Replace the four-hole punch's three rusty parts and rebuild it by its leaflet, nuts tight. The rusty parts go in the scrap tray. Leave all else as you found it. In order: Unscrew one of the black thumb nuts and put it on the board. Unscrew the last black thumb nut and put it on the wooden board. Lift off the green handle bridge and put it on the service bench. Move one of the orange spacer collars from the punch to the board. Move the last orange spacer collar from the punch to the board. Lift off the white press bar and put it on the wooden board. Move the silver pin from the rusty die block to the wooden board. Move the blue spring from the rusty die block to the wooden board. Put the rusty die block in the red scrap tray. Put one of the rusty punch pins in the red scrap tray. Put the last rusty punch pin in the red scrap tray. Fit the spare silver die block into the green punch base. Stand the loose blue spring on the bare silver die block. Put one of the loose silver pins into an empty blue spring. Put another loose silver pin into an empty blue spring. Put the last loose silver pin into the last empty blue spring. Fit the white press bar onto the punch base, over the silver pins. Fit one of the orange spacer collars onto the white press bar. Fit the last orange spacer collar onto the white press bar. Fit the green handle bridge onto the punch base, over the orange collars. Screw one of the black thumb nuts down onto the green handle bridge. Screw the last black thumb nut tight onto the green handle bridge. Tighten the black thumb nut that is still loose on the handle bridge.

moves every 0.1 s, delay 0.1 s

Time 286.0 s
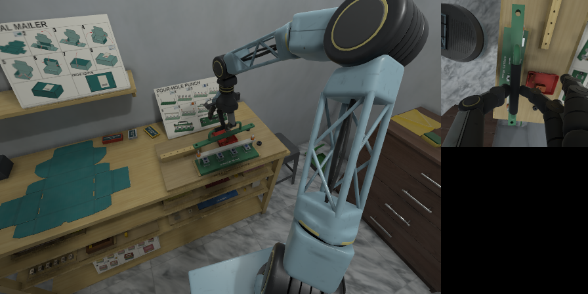C545 R507649429500600500458501591013t500481675i530599675m500518677r470595676e562528342

R503518500501504500500
R500509499
R499503500
hold
hold
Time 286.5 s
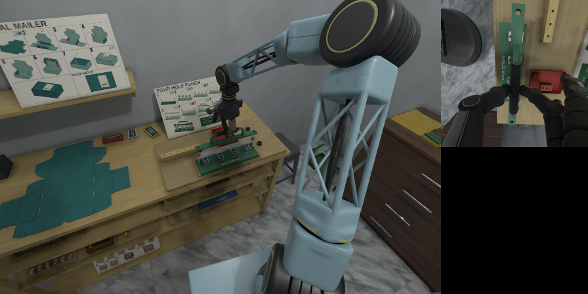C545 R508655430500600500461500592013t500481675i530599675m500518677r470595677e562529344

hold
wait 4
R500500500
R500502500
R500504500
R500504499501500500500
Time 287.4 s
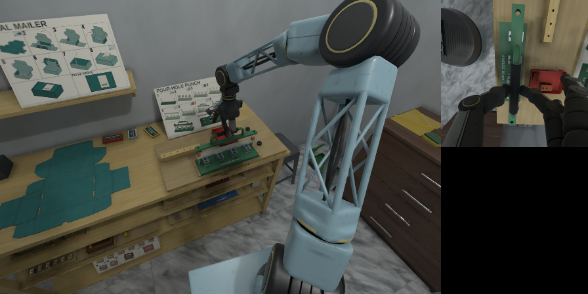C545 R508656430500600500461500592013t500481675i530599675m500518677r470595677e562529345

R500504499
R500504500
R500504501
R500504500
R500504499
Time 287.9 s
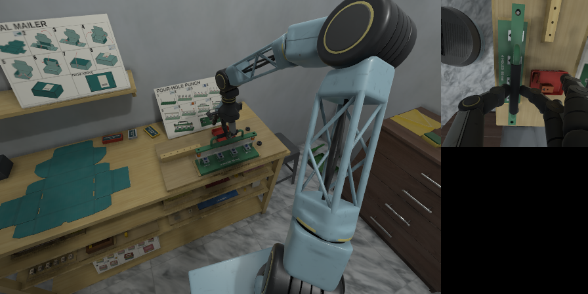C545 R508659430500600501461499592013t500481675i530599675m500518677r470595677e562530346

R500504499
R499504500
R499504500
R500506500
R501506500
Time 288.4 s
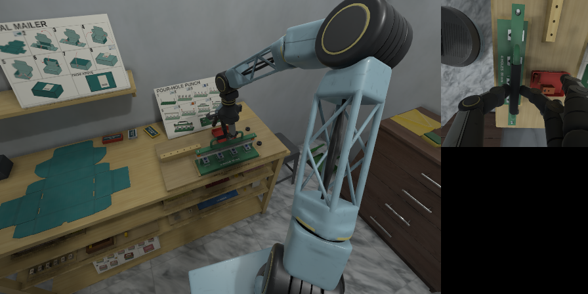C545 R508662430500600501461499592013t500481675i530599675m500518677r470595677e562531347

Re504503502
hold
hold
hold
R500501500t500513495m500479491
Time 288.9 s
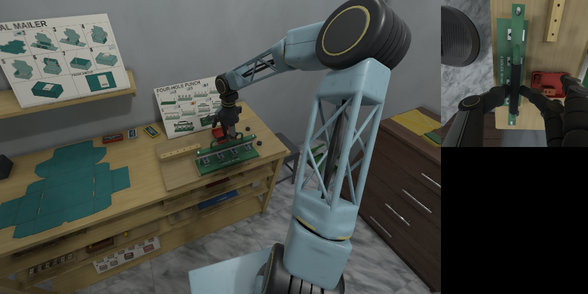C545 R508663430500600501461499592013t500481675i530599675m500518677r470595677e563532348

Rt500499500m500499500
Rm500501500
hold
Rt500500499
Rt500499500m500500499
R500499500t500495500i500502499m500504500r500502499
R500495500t500489500i500513492m500510500r500515491
R500487500t500485500i500515491m500513500r500519489
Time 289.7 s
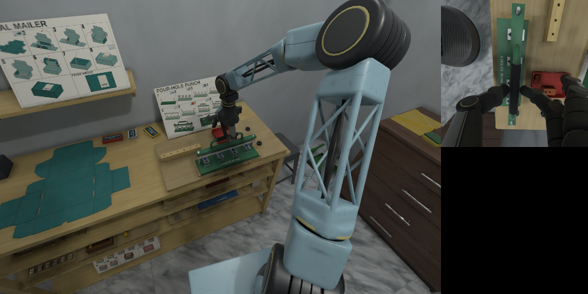C545 R508662430500600501461499592025t500475675i530602674m500523677r470598675e563531347

R501479501t500490501i500514491m500508501r500519488
R505470507t500495501i500512491r500517488
R510468516499499500500i500510491r500512491
R514483524499490500500i500509492
R516504529500480500500i500509492r500504497
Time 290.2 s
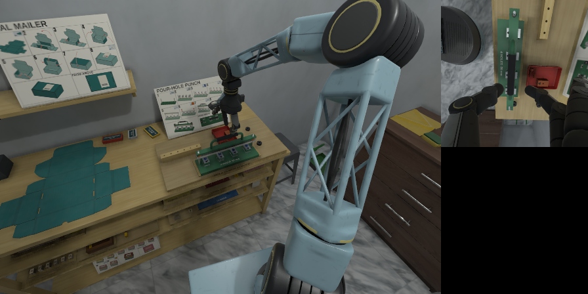C545 R512649436500600501456499590043t500466676i530618663m500532678r470624658e565530346

R517514529500473500500i500509492e522525524
R516513526500469500500i500505496e523527524
R515512526500467500500i500504496r500501499e520527522
R515513526501467500500i500501499e518527520
R515513525501467499500e517527519
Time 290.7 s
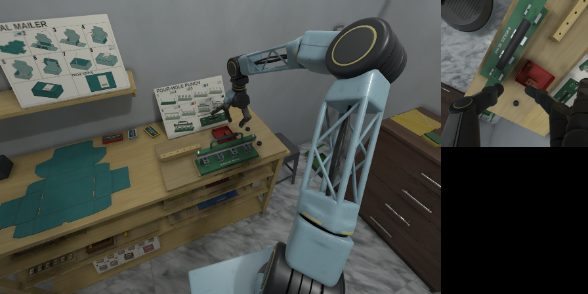C545 R521657450499600500413499550042t500466676i530624657m500532678r470623658e576545358

R515512525501468499500r500502498
R514513525501468500500
R514513526501467500500
R515513525501467499500
R514512525501467499500e510531517
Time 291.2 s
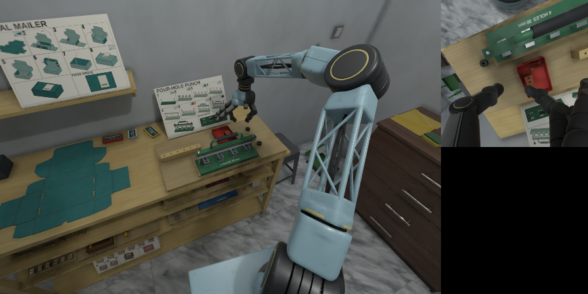C545 R529664464499600500401499489042t500466676i530625657m500532678r470623659e583560368

R514512525501467499500
R516513526501468499500
R515513525501468499500
R514513525501467500500
R514513525501467500500
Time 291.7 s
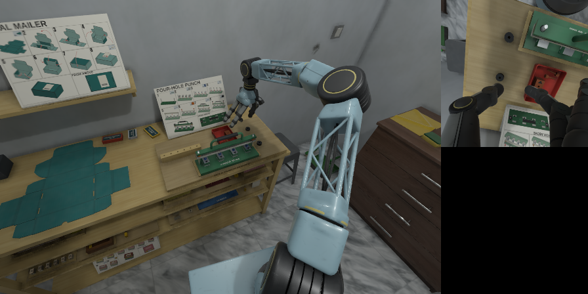C545 R537670478499600499427499432042t500466676i530625657m500532678r470623659e586577376

R514515524501467499500e499530514
R512520520501467499500e500530513
R509525516501468499500e500527510
R505531509501473499500e501524508
R501534504501480499500e503522505
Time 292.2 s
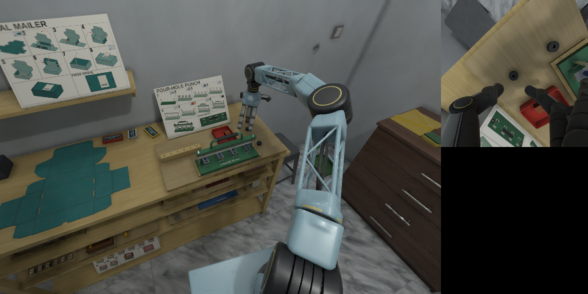C545 R543683488500600499478499402042t500466676i530625657m500532678r470623659e585593383

R500530501501489500500
R500522500
R500512500
hold
hold
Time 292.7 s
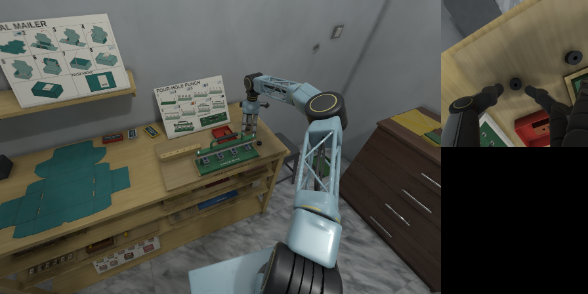C545 R543693488500600500488500401042t500466676i530625657m500532678r470623659e586599384

hold
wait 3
R500506498t500504500m500496500r500502498
R500513497t500506500m500495500
R500514498m500494500
R500511499t500506500m500494500
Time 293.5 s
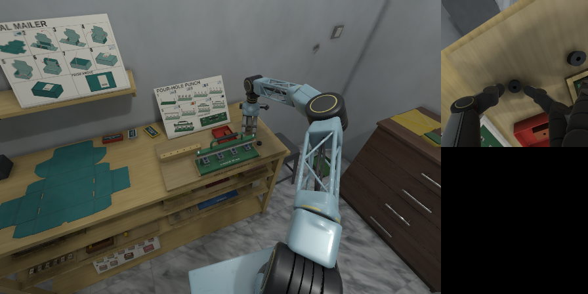C545 R543697488500600500487500401034t500470676i530625657m500527678r470622659e587600384

Rt500506500m500494500
Rt500506500m500494500
Rt500506500m500494500
Rt500503499i500499501m500494498r500502498
Rt500508496i500496504m500486494r500499501
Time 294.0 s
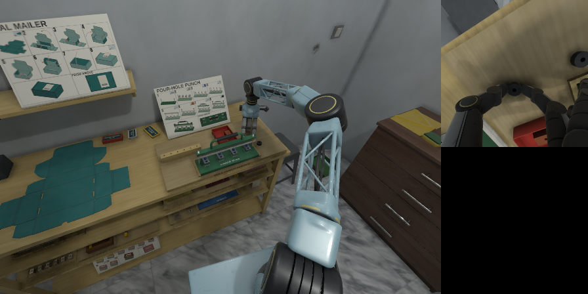C545 R543698487500600500487500401024t500475677i530624657m500523679r470622660e587600384

Rt500513494i500493506m500478490r500495504
R500499500t500514494i500491507m500478491r500492506
R500495500t500515495i500490508r500491507
R500487500i500493505r500492506
R500479499i500497502r500492505
